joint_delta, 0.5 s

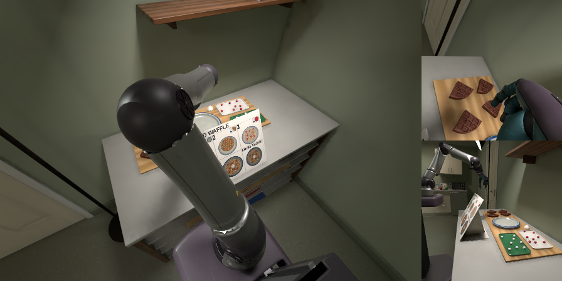R joints -33 29 -65 100 -110 -67 84, 539 -27 320, 4 3 -100, 77 64 5, 41, tips 15 8 125, 15 85 125, 7 43 74, -10 40 66, -21 39 59. Torso joints 744. Base. Camera 9 116 806, 56 -32 -76, -49 -87 0

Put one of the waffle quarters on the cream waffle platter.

R525598596401568488480499t500500500i500500500m500500500r500500500l500500500 B500500500
